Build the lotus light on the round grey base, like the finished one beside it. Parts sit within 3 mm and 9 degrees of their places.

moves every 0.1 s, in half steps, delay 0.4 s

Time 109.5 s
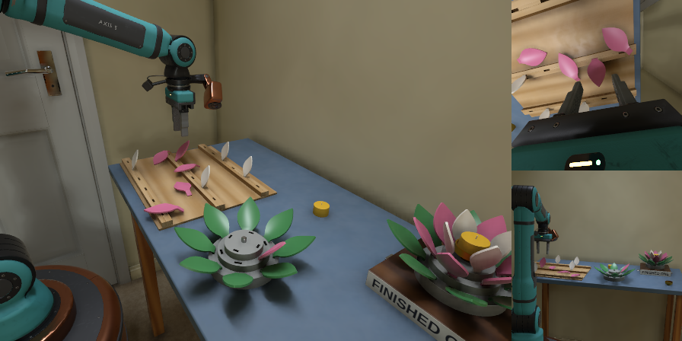C526 R442576474497600498444501583054

R498522498
R496546498
R496570496
R496578496
R496568496502500500500
R496552498
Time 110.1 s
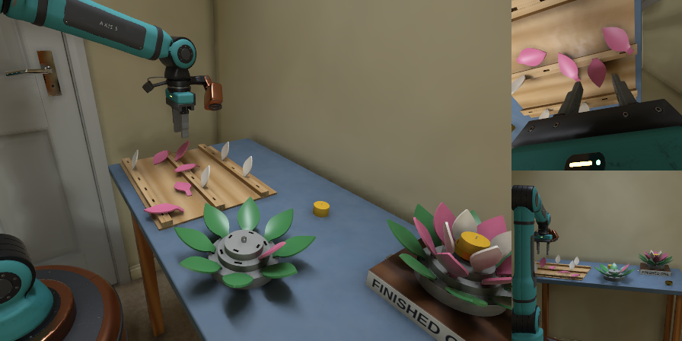C526 R442580474497600498445500583054

R498528498
R498512498500500500500
hold
hold
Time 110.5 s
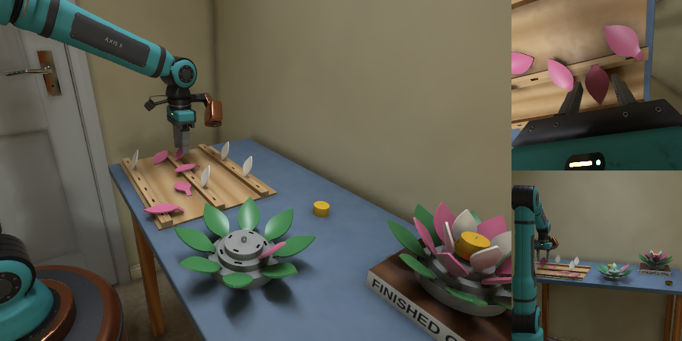C526 R442592473497600498444500583054

R498496500500500500482
hold
hold
R500498498
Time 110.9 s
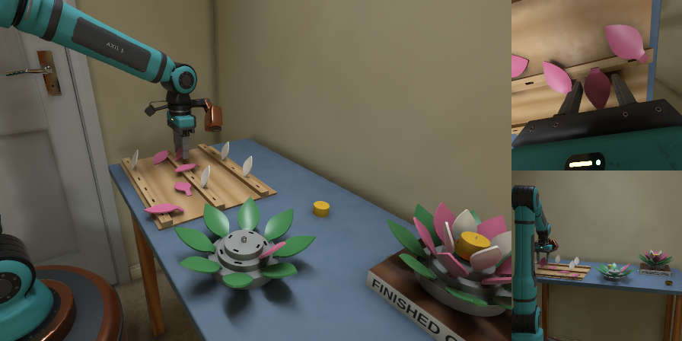C526 R442594473497600498444500583054

hold
hold
R500476500
R502450498
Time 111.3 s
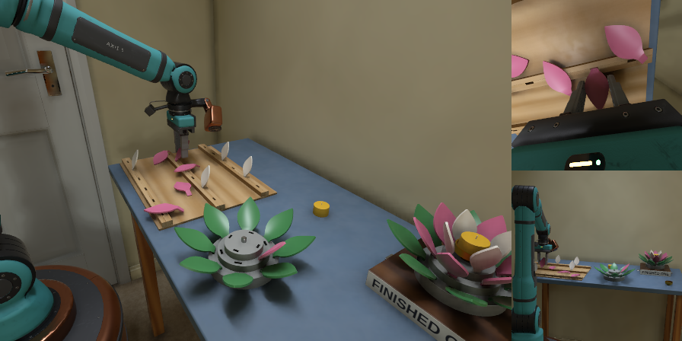C526 R441594473497600498444500583039

R502420496
R507406486
R527410454500494500500
R550424415500488500500
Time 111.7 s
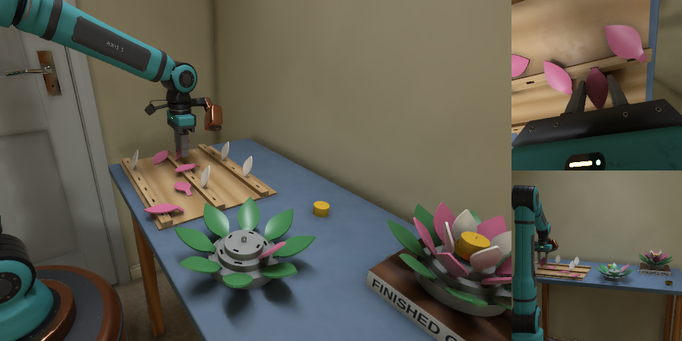C526 R442590473497600498444500583038

R570450382500478500500
R579472369502472498500
R581488363502468498500
R581496361500464498500
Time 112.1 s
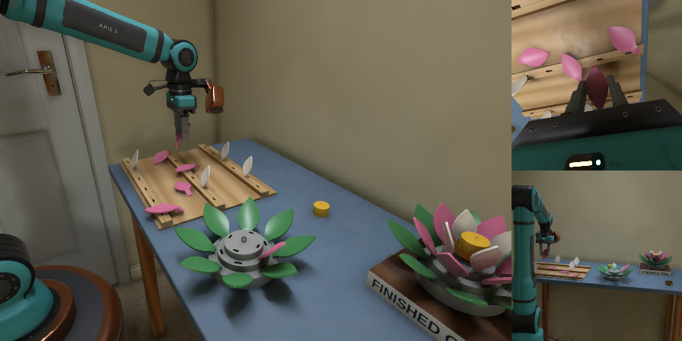C526 R446575467497600498442500582038

R581498361500462498500
R583498361500460498500
R584498359500458498500
R584498359500458498500
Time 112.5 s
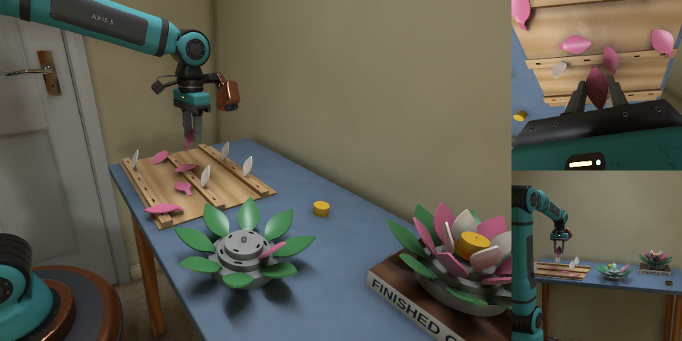C526 R460572444497600499428499570038

R582500359500460498500
R583500361500462498500
R581502361498464496500
R581508363498466498500
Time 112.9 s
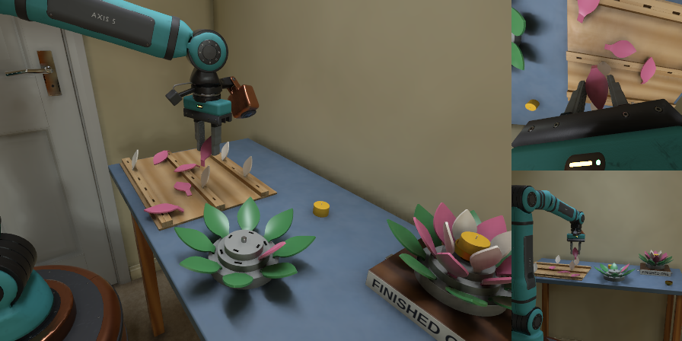C526 R474572420498600500414498550038

R577520371498470498500
R570536384498476498500
R550546415
R530550448
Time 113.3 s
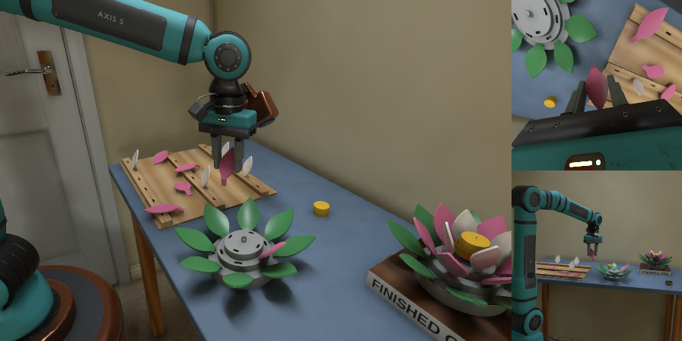C526 R489572396499600500405499530038

R512536477
R503518492500498500500
hold
hold
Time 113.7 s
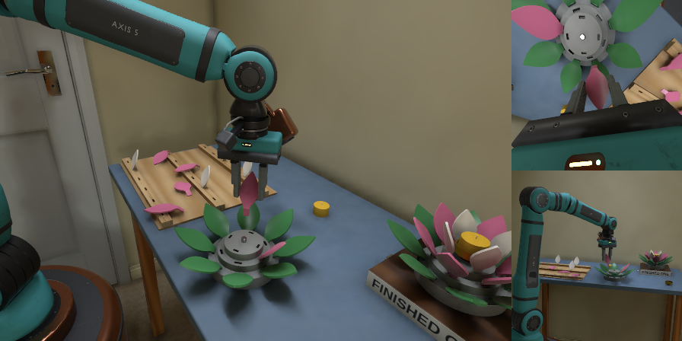C526 R499579379500600500402500520038

hold
hold
hold
hold
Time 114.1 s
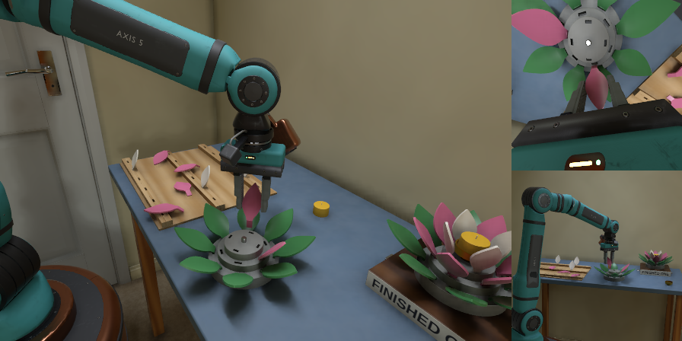C526 R499582378500600500402500519038

R496496502
hold
hold
R498498502
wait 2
R498502500
R498506500502500498500
R498510500
R498512500504500498500
R498514498
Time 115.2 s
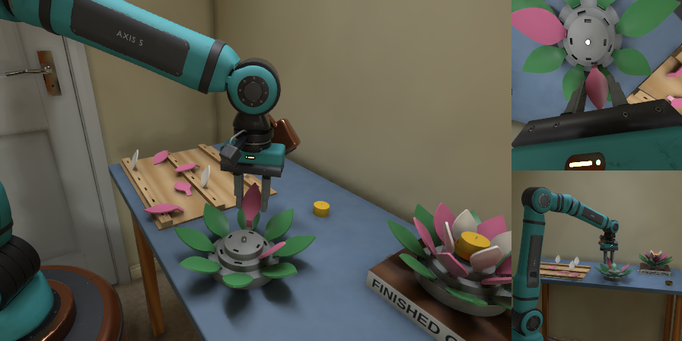C526 R499582379500600500402500519038

R496514498
R496514498
R496514500
R498516498
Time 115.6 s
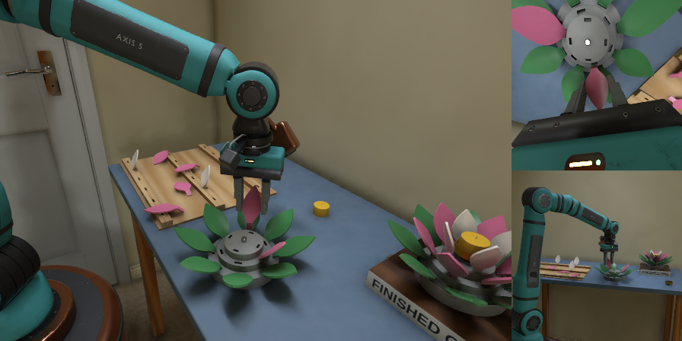C526 R499584379501600502402500519038

R498518498
hold
hold
R498500500
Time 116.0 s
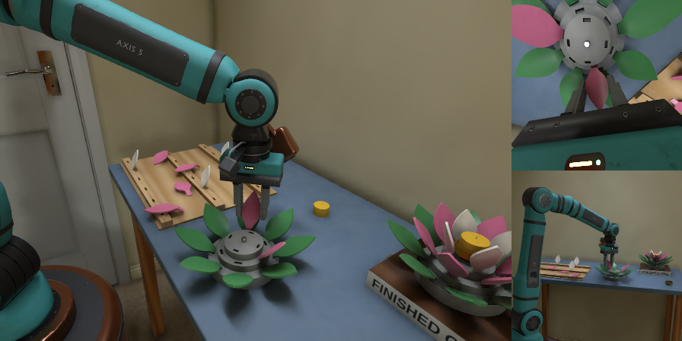C526 R499587378501600502402500519038

hold
hold
R498500500500500500516
hold
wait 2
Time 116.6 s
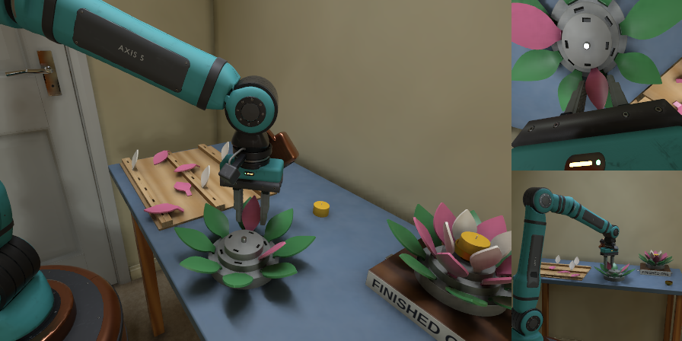C526 R499589378501600502402500519038

hold
hold
R498476500
R496456500
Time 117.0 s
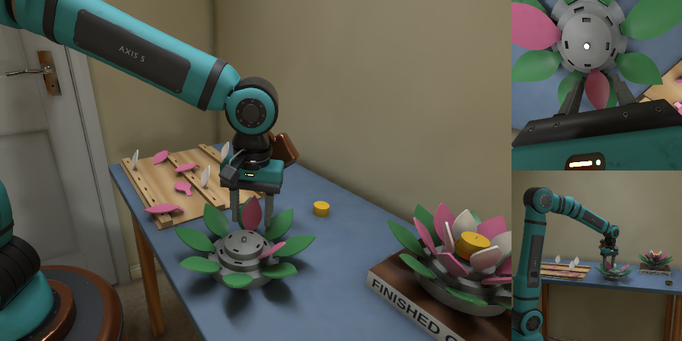C526 R499589378501600502402500519054

R494440504
R489438509
R481444519
R472452526500498500481
R464464534500492500500
R459476541500486500500
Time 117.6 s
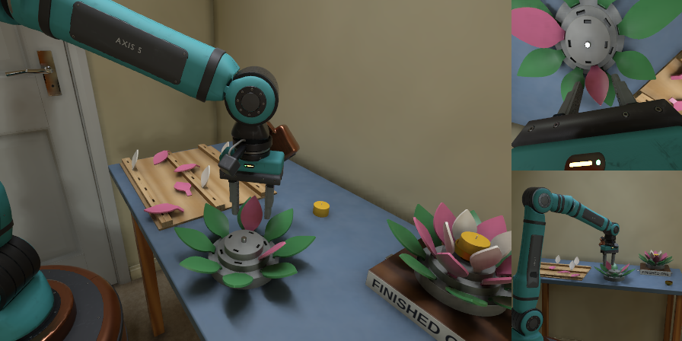C526 R499582378501600502402500519054

R455484547500480500500
R448494553498476500500
R442500558498470500500
R438508562498466500500
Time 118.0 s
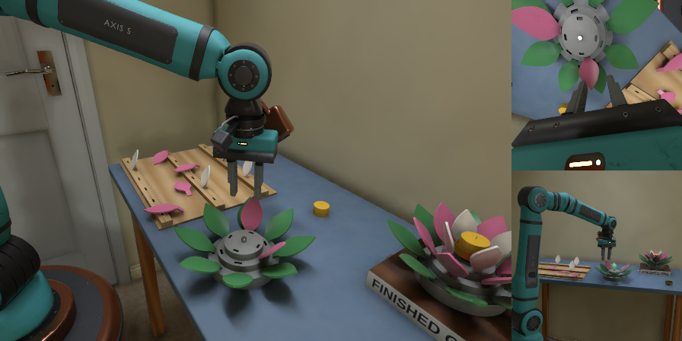C526 R494575383501600502401500517035

R435512566500460500500
R429518571500454500500
R416524587500444500500
R403530600498438500500
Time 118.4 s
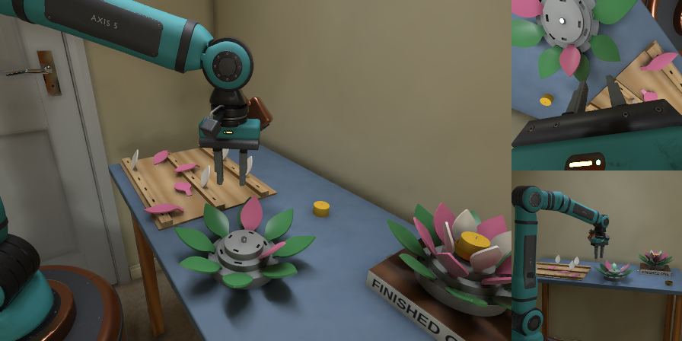C526 R485574392500600501400500501035

R399538605500438500500
R403542600500446500500
R425546575500462500500
R449546549500478502500
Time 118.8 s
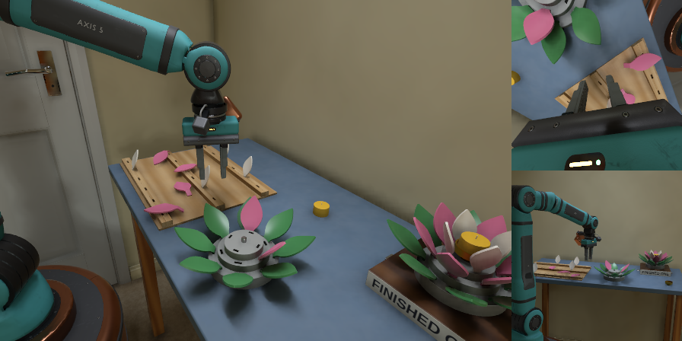C526 R473578406500600500404501472035

R474532524
hold
R496502502502500500500
hold
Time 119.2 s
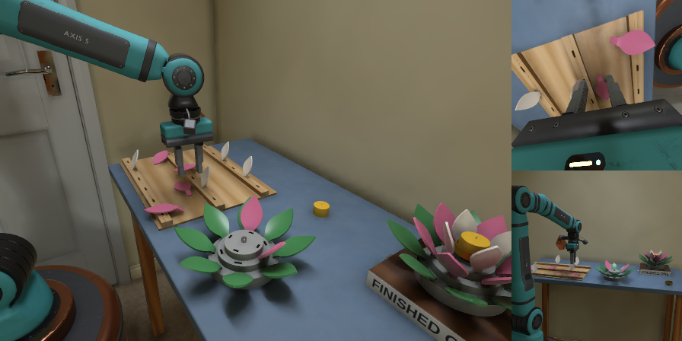C526 R458586422501600499417500445035

hold
hold
hold
R500498498
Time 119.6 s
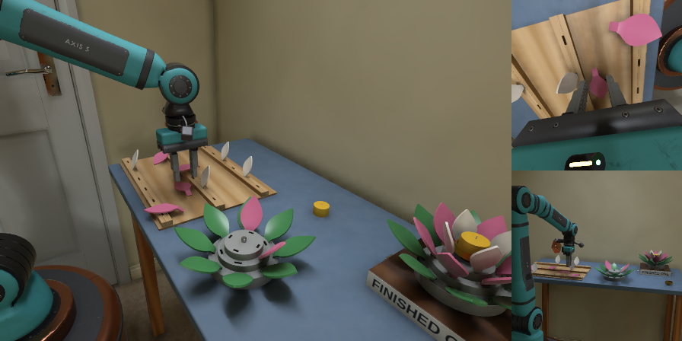C526 R456589424500600500418500443035

hold
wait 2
R500514500
R500530500
R498546500
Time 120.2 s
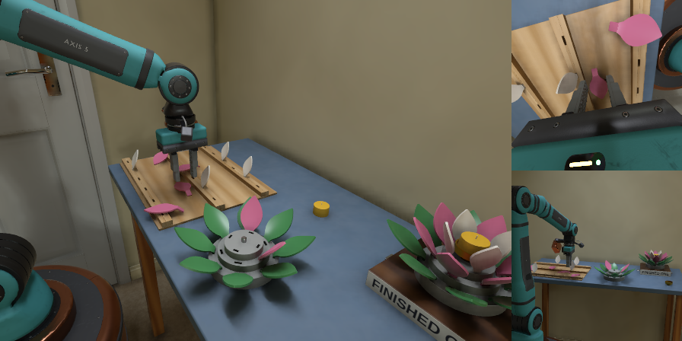C526 R456589423500600500418500443035

R498548500
R498542500
R498532500
R498518500
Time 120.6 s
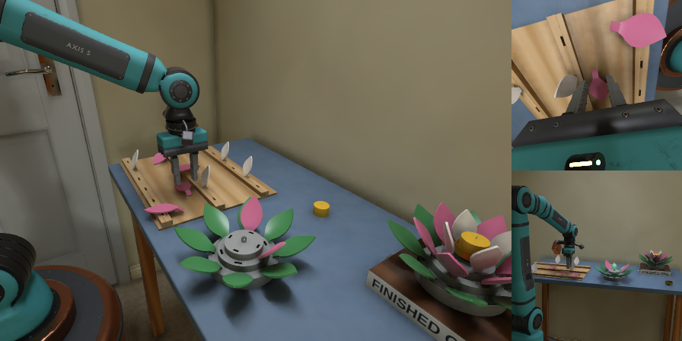C526 R456593424500600500418500443035

hold
R498500498
R498498498
R490498493500506500500
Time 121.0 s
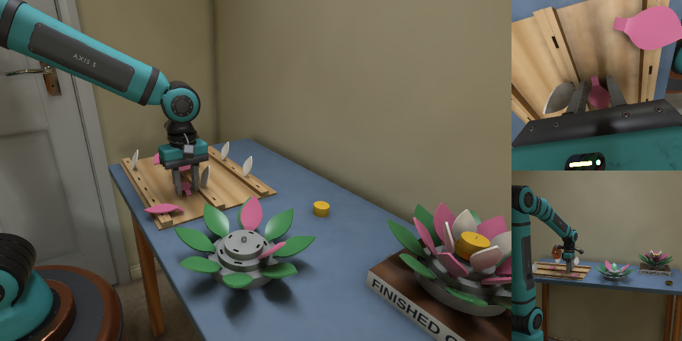C526 R456600424500600500418500443035

R481498489500514500500
R475498486500522500500
R475498488500530500500
R476498492500534500500
R476498492500534500500
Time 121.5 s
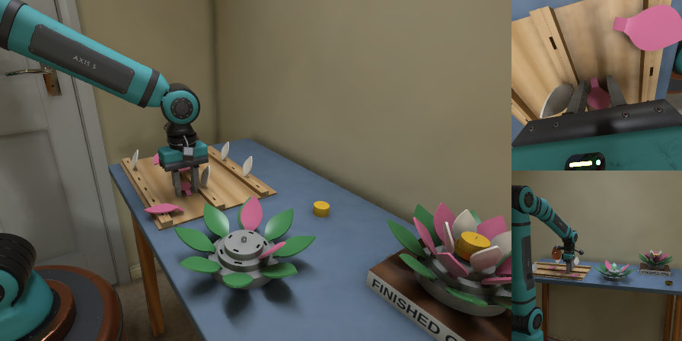C526 R455600423500600500417500444035

R476498494500532500500
R478498495500530500500
R484498497500520500500
hold
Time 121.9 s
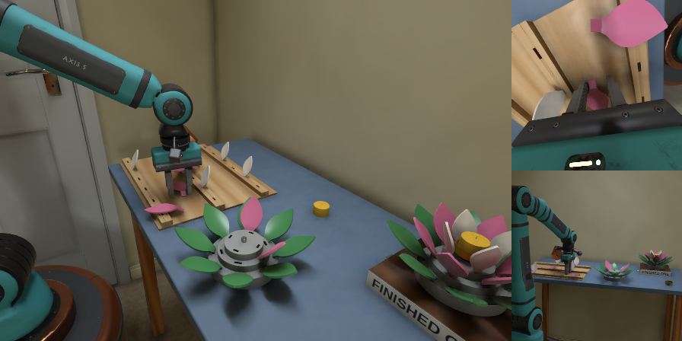C526 R451600421500600500408500460035

R498498500
R504494500
R504480500
R502464504500500500521
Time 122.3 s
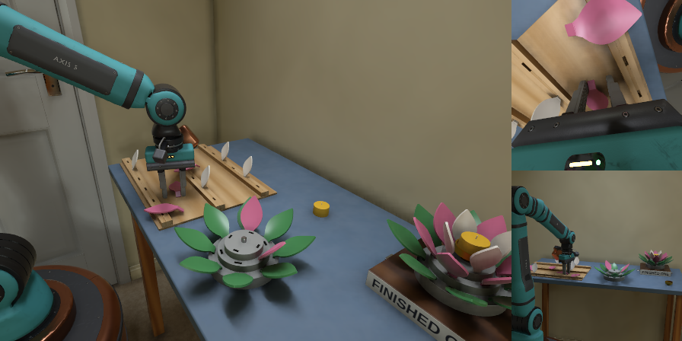C526 R448600420500600500403500475035

R497452522
R495448542
R495458550
R495468546
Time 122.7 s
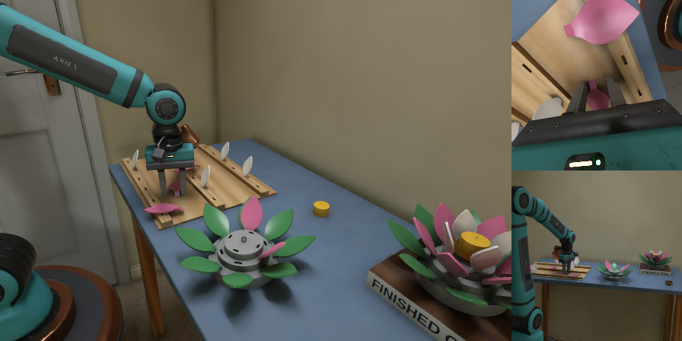C526 R449599421500600500403500475035

R496484528
R497492514
hold
hold
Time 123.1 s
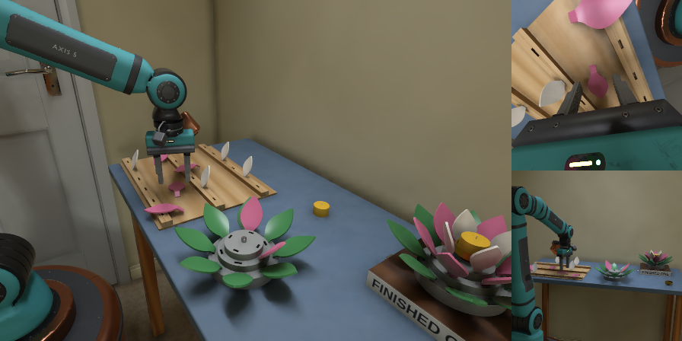C526 R448591427500600499403500475056

hold
R498514502500498500500
R498530504500496498500
R496544506500494498500
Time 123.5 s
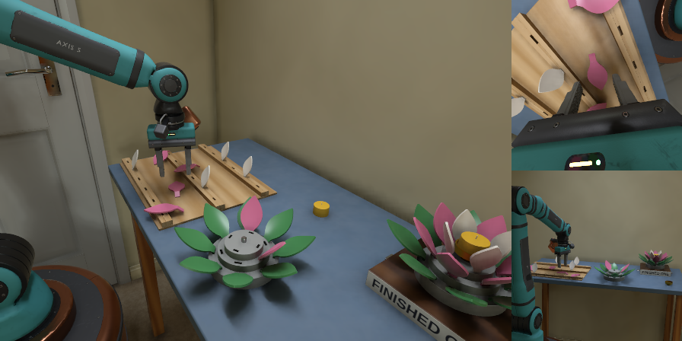C526 R448590430500600500403500475056

R496548504
R496542502502498500500
R498532500
R500518500
hold
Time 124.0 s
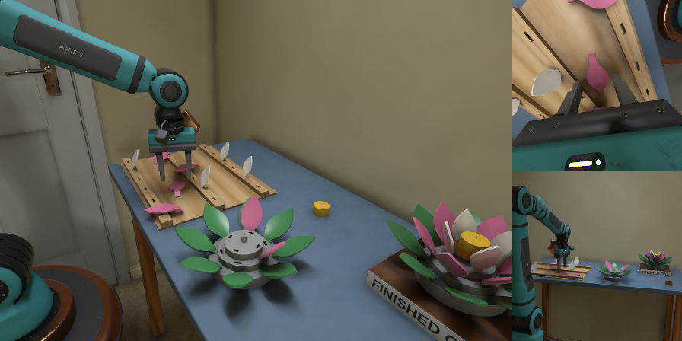C526 R447595431500600500404500473056

hold
hold
R498496500500500500480
hold
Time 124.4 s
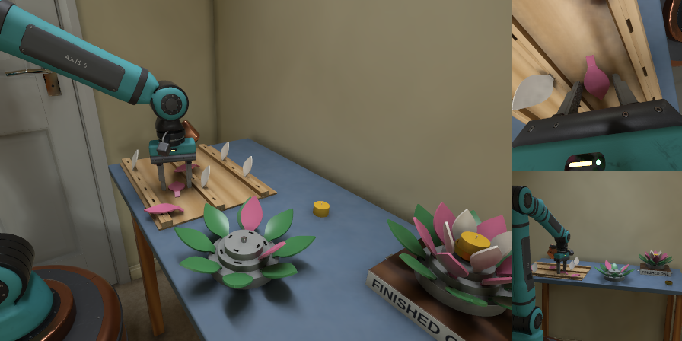C526 R447601431500600500404500473056

hold
hold
hold
hold
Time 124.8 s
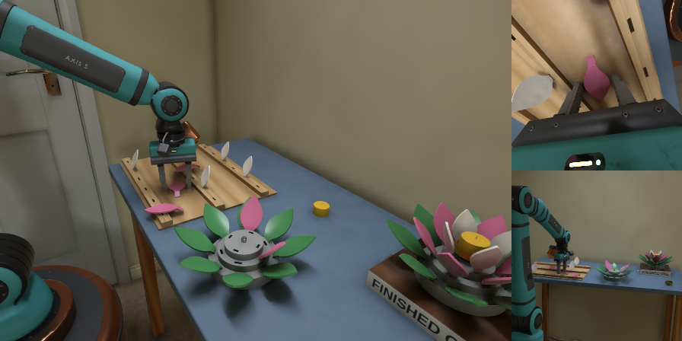C526 R447601431500600500404500473043

hold
R500482496
R503462490500498500500
R516440469502492502500
R530430446506486506500
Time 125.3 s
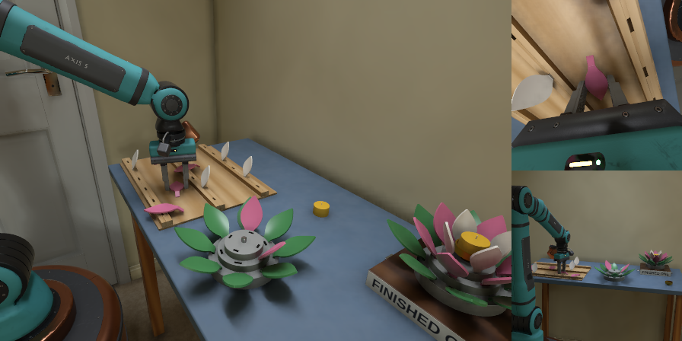C526 R447601431500600500404500473038

R548426419511476513500
R559430400517468517500
R563432390521462519500
R566434386525458520500
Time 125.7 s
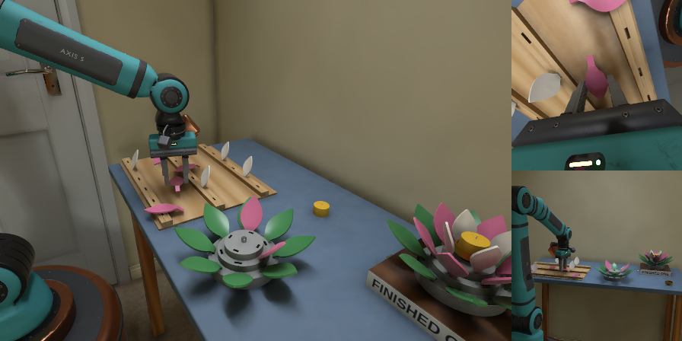C526 R450592427499600502405499469038

R566434384527456520500
R568442382529456518500
R570458378527460516500
R570482380525466512500
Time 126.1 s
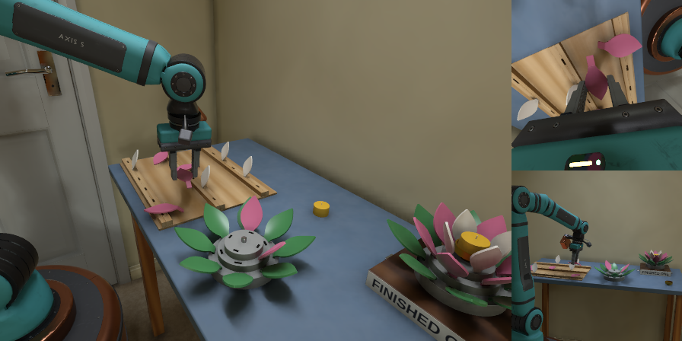C526 R460580409487598512414495449038

R559524396517476509500
R546560419512486505500
R527574452504492502500
R514568475
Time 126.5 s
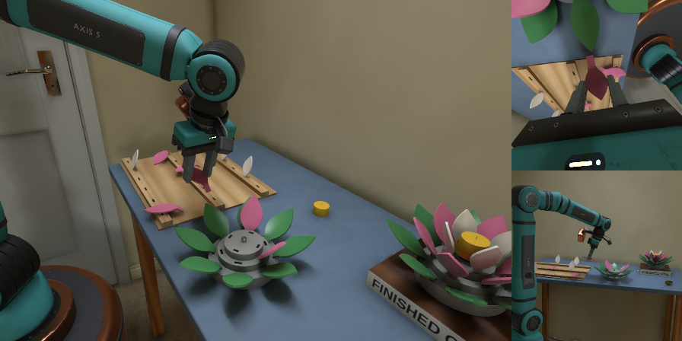C526 R473572388473593524429498429038

R509548487
R511530487
R509516491
R504504494
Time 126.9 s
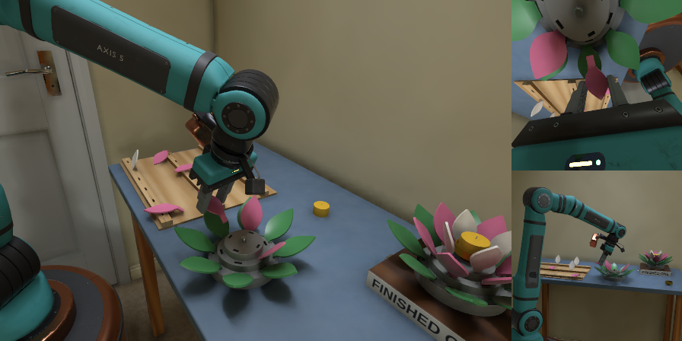C526 R479583378469591527434501424038

R502492496
R504486494
R507482492498500498500
R509482491494500494500
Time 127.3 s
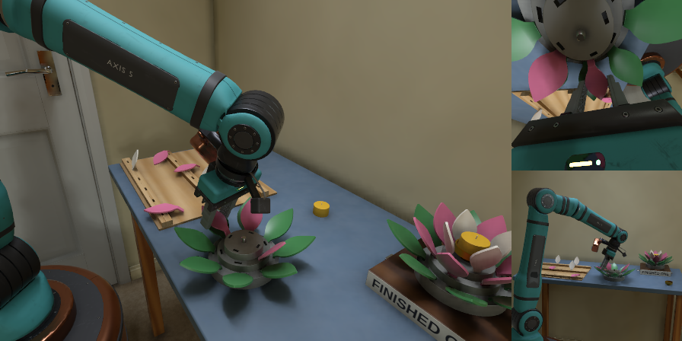C526 R481588376469591527435500424038

R511482491493500491500
R511484491491500489500
R511486489491500489500
R509488491491500487500
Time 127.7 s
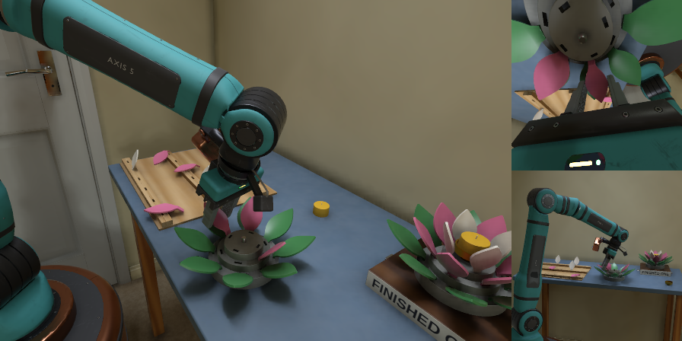C526 R482585375470592526435500424038

R505492492491500487500
R502494496491500487500
R500496500493500491500
R498496502
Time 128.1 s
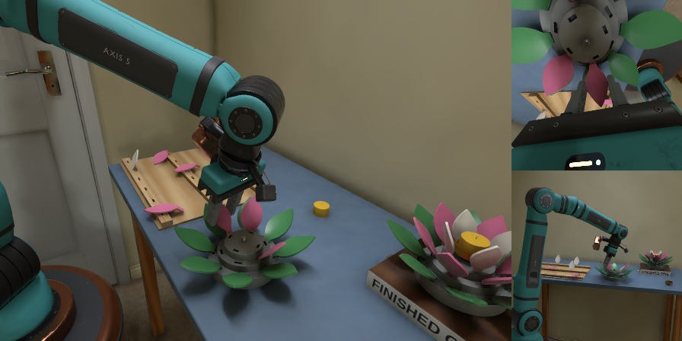C526 R484583373476595521435500424038

R494492504
R490488505500500500500
R490482505
R492482505502500502500
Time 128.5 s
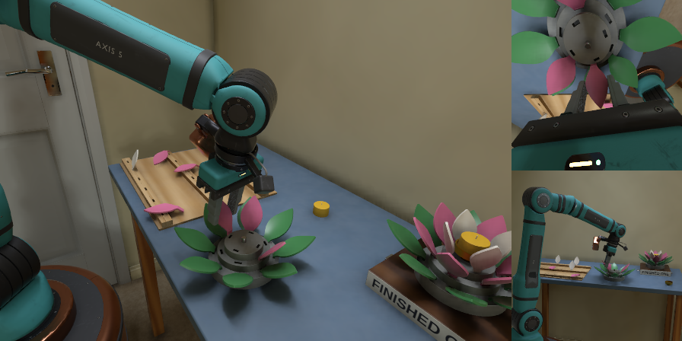C526 R485583372481597517435500424038

R494486504
R496492502
hold
hold
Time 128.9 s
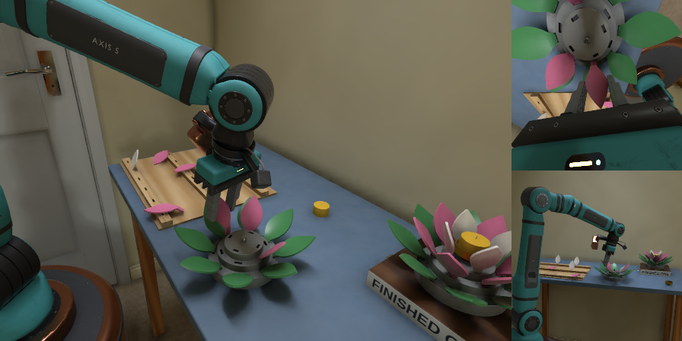C526 R484581373481597517435500424038

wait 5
R496502500498500498500
R498508500498502496500
R498510500496502494500
R498512500
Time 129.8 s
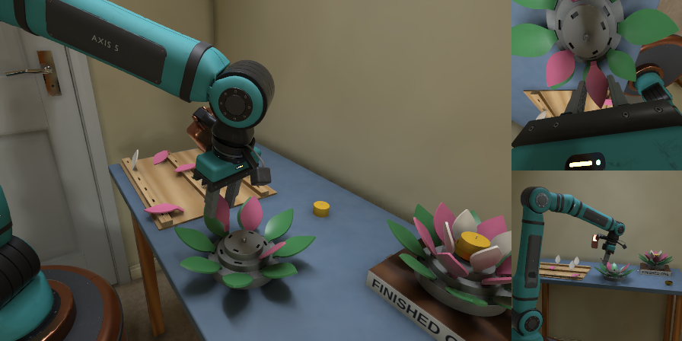C526 R484580373480597517435500424038

R498512500
R498514500
R498514500
R500514500
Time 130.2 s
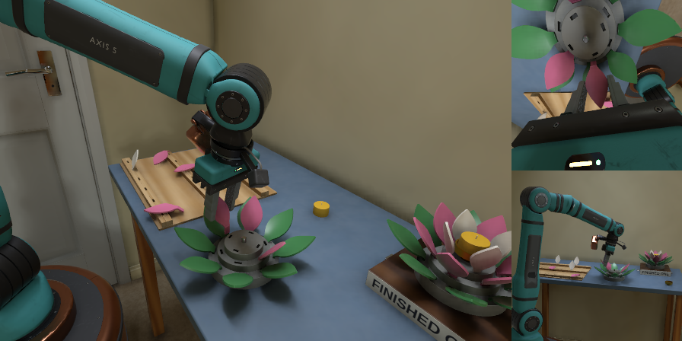C526 R484582373483597516434501425038

R500516498
R500516498
R498512498
hold
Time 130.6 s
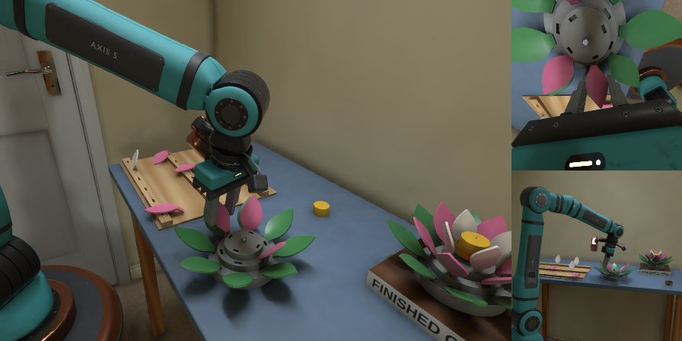C526 R484585373483597516434501425038

hold
R498500500500500498516
hold
R498498500
